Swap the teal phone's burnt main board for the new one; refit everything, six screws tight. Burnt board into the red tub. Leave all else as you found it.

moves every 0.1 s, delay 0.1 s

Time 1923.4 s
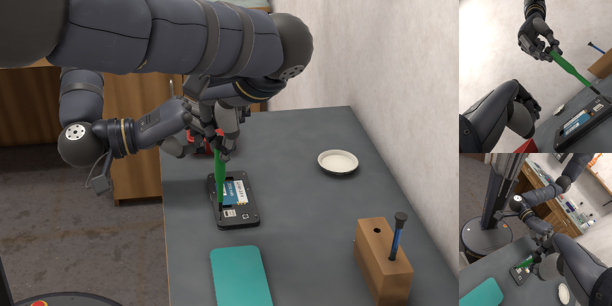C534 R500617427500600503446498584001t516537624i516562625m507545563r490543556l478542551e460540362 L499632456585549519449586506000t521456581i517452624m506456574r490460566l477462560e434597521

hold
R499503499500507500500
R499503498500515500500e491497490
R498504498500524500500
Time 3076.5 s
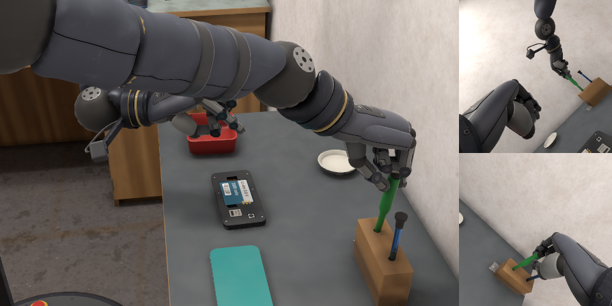C534 R552616405523597493595480525000t513547620i516572627m506545563r490543556l479538554e458541360 L506619445587549495453586520000t521456581i517452624m506456574r490460566l477462560e446594530

hold
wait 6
R500500499
hold
hold
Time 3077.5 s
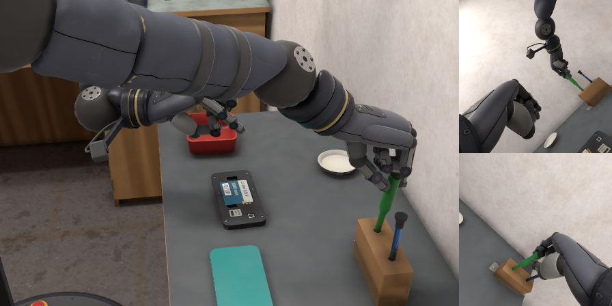C534 R552616404523597493595480525000t513547620i516572627m506545563r490543556l479538554e458540360 L506618445587549495453586520000t521456581i517452624m506456574r490460566l477462560e446593530

hold
hold
hold
R500500501
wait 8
R499500501
hold
R500501500
R500501500
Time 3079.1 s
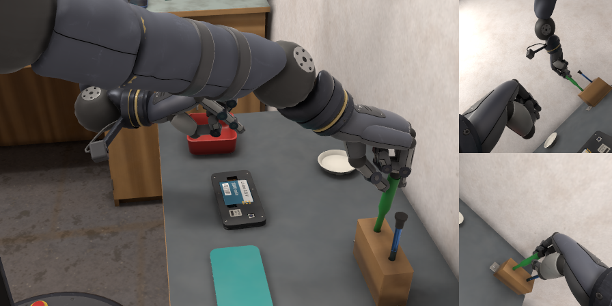C534 R552616405523597493595480525000t513547620i516572627m506545563r490543556l479538554e458541360 L506618445587549495453586520000t521456581i517452624m506456574r490460566l477462560e446593530

hold
hold
R500501500
hold
hold
R500500500
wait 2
R500499500
hold
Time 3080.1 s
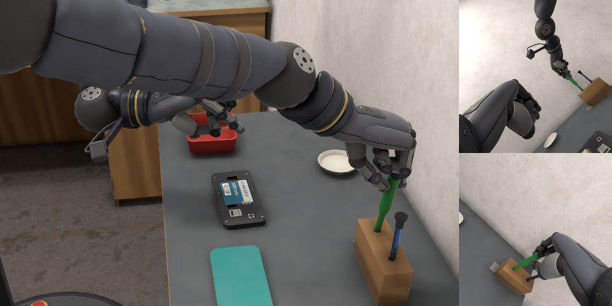C534 R552616405522597493595480525000t513547620i516572627m506545563r490543556l479538554e458541360 L506619445587549495453586520000t521456581i517452624m506456574r490460566l477462560e446593530

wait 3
R500500500
hold
R500500500
hold
hold
R500500500
R500501500
R500502500
hold
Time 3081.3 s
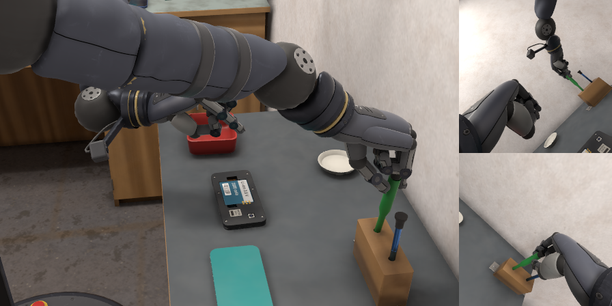C534 R552616405522597493595480525000t513547620i516572627m506545563r490543556l479538554e458541360 L506618445587549495453586520000t521456581i517452624m506456574r490460566l477462560e446593530

hold
R500500501
hold
hold
R500504500
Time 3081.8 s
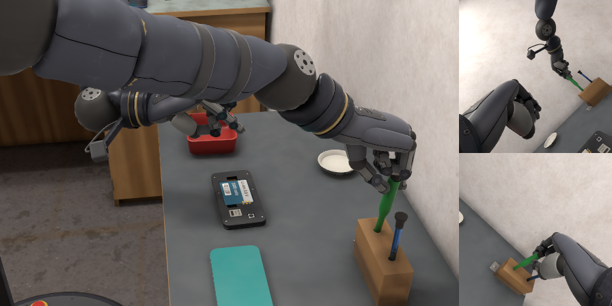C534 R552617405522597493595480525000t513547620i516572627m506545563r490543556l479538554e458541360 L506618445587549495453586520000t521456581i517452624m506456574r490460566l477462560e446593530

R500508500
R500508500
R500506500
hold
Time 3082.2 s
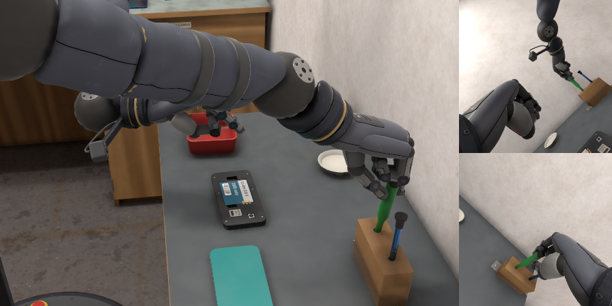C534 R552620405523597493595480525000t513547620i516571627m506545563r490543556l479538554e458543361 L506618445587549495453586520000t521456581i517452624m506456574r490460566l477462560e446593530

hold
hold
Rt502510495i501491498
Rt500503499i500497500
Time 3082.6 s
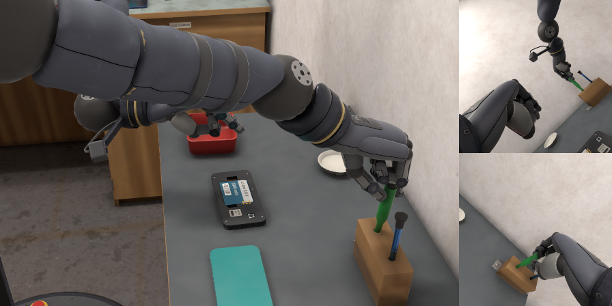C534 R551620405523597493595480525000t514547620i516571627m506545563r490543556l479538554e458543361 L505618445587549495453586520000t521456581i517452624m506456574r490460566l477462560e446593530

Rt500499500i500501500
Rt500498500i500502500
Rt500497500i500504500
Rt499497500i500505500
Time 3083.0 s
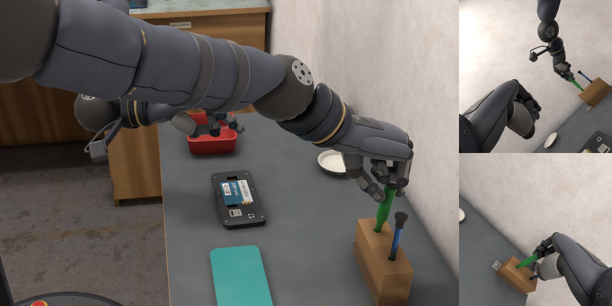C534 R552620405523597494595480525000t514544621i516573627m506545563r490543556l479538554e458543361 L506618445587549495453586520000t521456581i517452624m506456574r490460566l477462560e446593530

Rt500481502i500506498m500499505r500500503l500500503
Rt501476503i499500499r500499504
Rt502480503i499497499m500499510r500498507
R500500500t501491501i499496499r500499504l501500502
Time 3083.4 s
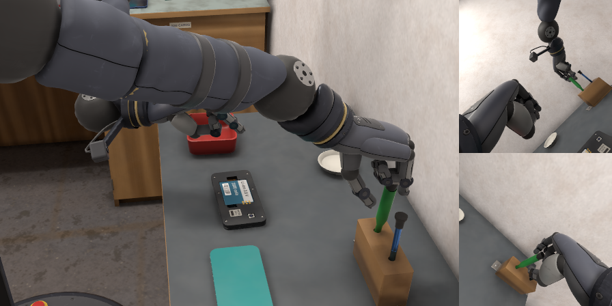C534 R552620405523597493595480525020t514526623i516577626m506544567r490542559l478538557e458543361 L506619445587549495453586520000t521456581i517452624m506456574r490460566l477462560e446593530

Ri500497499r500501503
Ri500498499m500500503r500500502l501501501
Ri500499500r500500502l500501501
Rm500500502
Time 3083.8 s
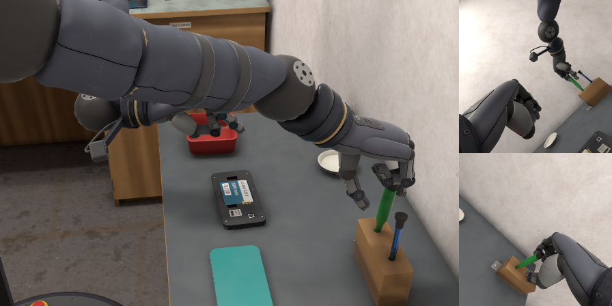C534 R552620405523597493595480525022t515521624i515573625m506543573r490541564l479538558e458543361 L506618445587549495453586520000t521456581i517452624m506456574r490460566l477462560e446593530

Rr500500502l500501501
hold
Rm499501502r500499501
hold
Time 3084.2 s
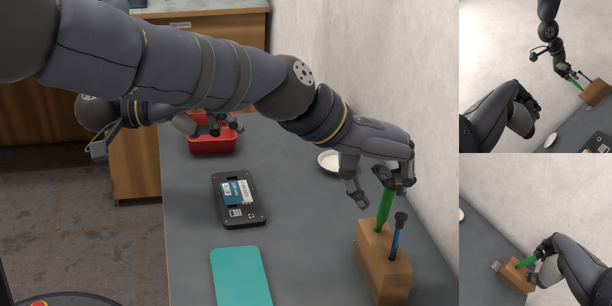C534 R552620405523597493595480525022t515521624i515573625m506543574r490541566l478539559e458543361 L506618445587549495453586520000t521456581i517452624m506456574r490460566l477462560e446593530

hold
hold
R503500501502500506500m500500501
R505499501504500512500
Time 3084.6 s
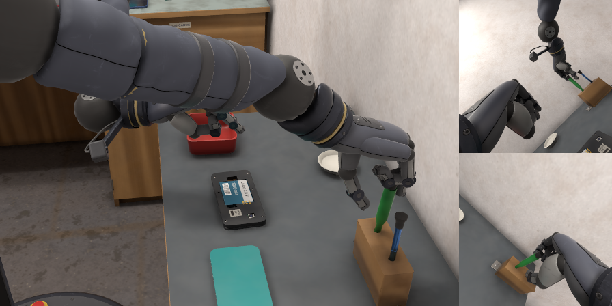C534 R552620405522597494595480524022t515521624i515573625m506544575r490540566l479539559e458543361 L506618445587549495453586520000t521456581i517452624m506456574r490460566l477462560e446593530

R507498501505500514500
R507496500504500514500m501500499e523473516
R507495500504500514500
R506495501505500513500m500500499
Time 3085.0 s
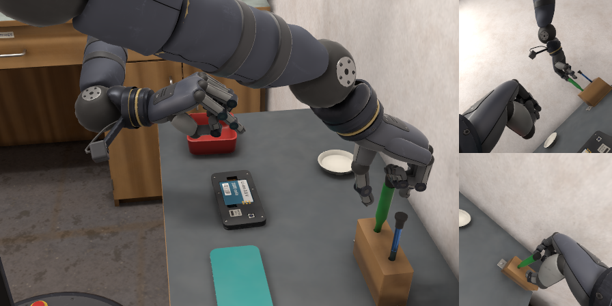C534 R555619405499600501597500524022t515521624i515573625m506544575r490540566l479539559e468531368 L506619445587549495453586520000t521456581i517452624m506456574r490460566l477462560e446594530

R503497502504500508500
hold
R499500500500500501500
hold
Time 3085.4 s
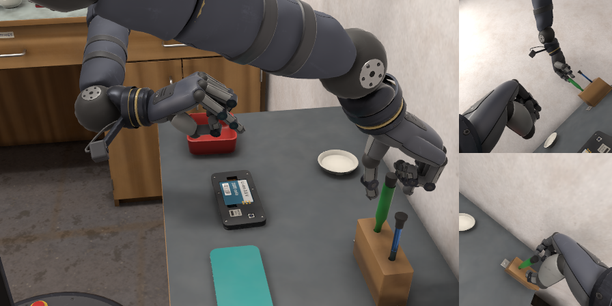C534 R555618405492600505597507524022t515521624i515573625m506544574r490540566l479539559e470532370 L506618445587549495453586520000t521456581i517452624m506456574r490460566l477462560e446594530

hold
R500500502499500500500
R499500504497500499500
R499500504496499499500
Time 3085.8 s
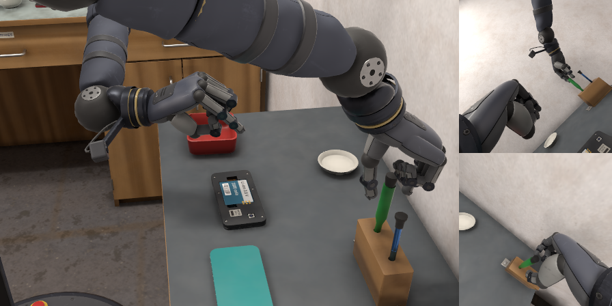C534 R555618406492600503597507524022t515521624i515573625m506544574r490540566l479539559e470532370 L506618445587549495453586520000t521456581i517452624m506456574r490460566l477462560e446594530

R499499503496499500500
R500499502498500500500
hold
hold
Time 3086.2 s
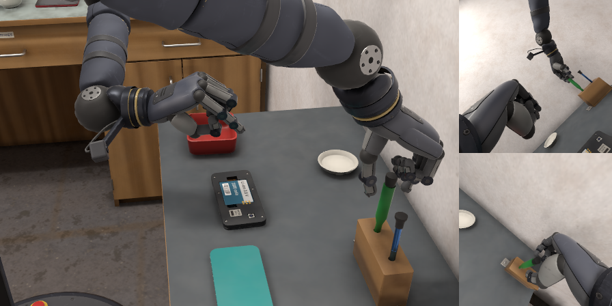C534 R555618407492600499597508524022t515521624i515573625m506544574r490540566l479539559e471530371 L506618445587549495453586520000t521456581i517452624m506456574r490460566l477462560e446594530

hold
Rt500504501i500495500
R499501501
Ri500495500
Rt500505500i500495500
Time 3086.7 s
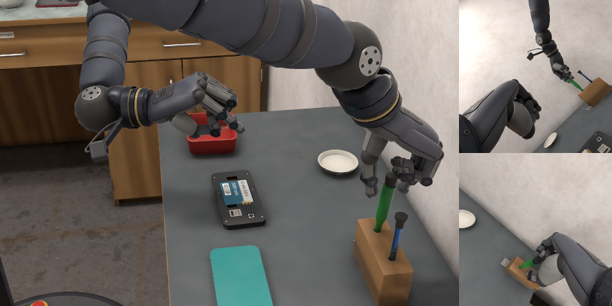C534 R555618407492600499597508524016t515525625i515568626m506543574r490540566l479539559e471530371 L506618445587549495453586520000t521456581i517452624m506456574r490460566l477462560e446594530

Rt500506500i500495500
Rt500506500i500495500
Rt500505500i500494500
Rt500506500i500494500
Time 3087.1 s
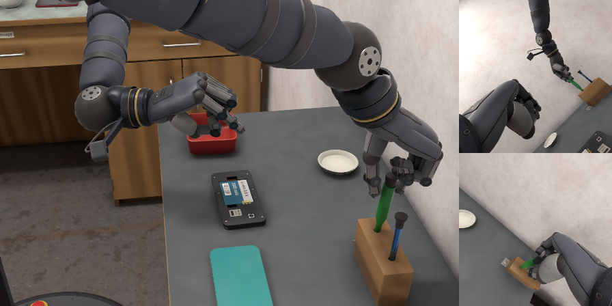C534 R555618407492600499597508524008t515530625i516564626m506543574r490540566l479539559e471530371 L506618445587549495453586520000t521456581i517452624m506456574r490460566l477462560e446594530

Rt500506500i500494500
Rt500502499i500498499
Rt501509497i502490497m500500499r500500499l500500499
Rt502517494i503482493m500500497r500500497l501500497
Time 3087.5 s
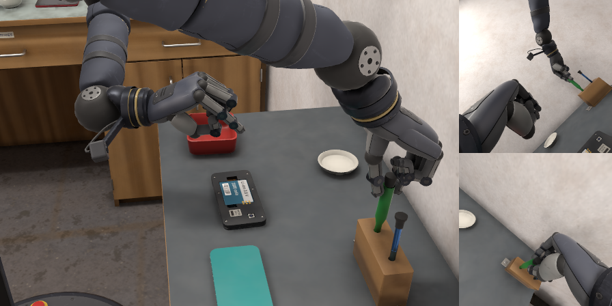C534 R555618407492600499597508524004t515533625i515560626m506544574r490540566l479539559e471530371 L506618445587549495453586520000t521456581i517452624m506456574r490460566l477462560e446594530

Rt502523491i504478491
Rm500500497r500500497
Rt503523491i504478491m500500497r500500497l501501498
Rm500500497l501500498
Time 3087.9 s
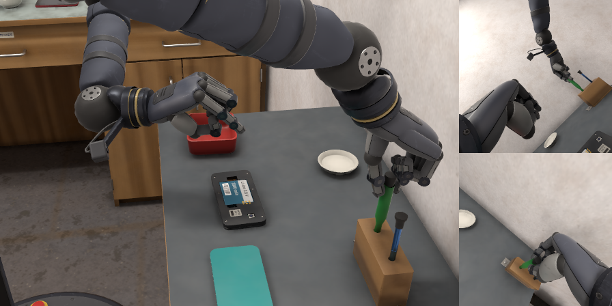C534 R555618407492600499597508524002t514534624i517559626m506544571r490540562l479539556e471530371 L506618445587549495453586520000t521456581i517452624m506456574r490460566l477462560e446594530

Rm500500497r500500497l500500498
Rm500500497r500501497l500500498
hold
Rm500500497r500501497l500501498
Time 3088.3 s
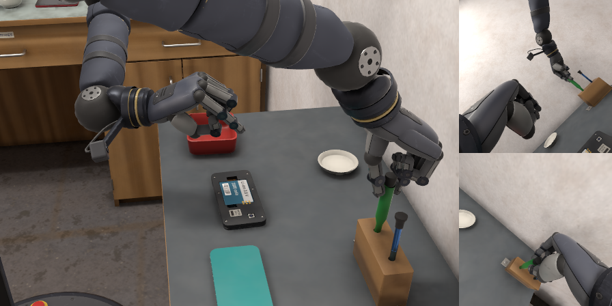C534 R555618407492600499597507524002t514534624i516558626m506544568r490541559l479540554e471530371 L506619445587549495453586520000t521456581i517452624m506456574r490460566l477462560e446594530

hold
Rm500500497r500501498l500501498
hold
hold
Rt504523491m500501498r499501499l500501499
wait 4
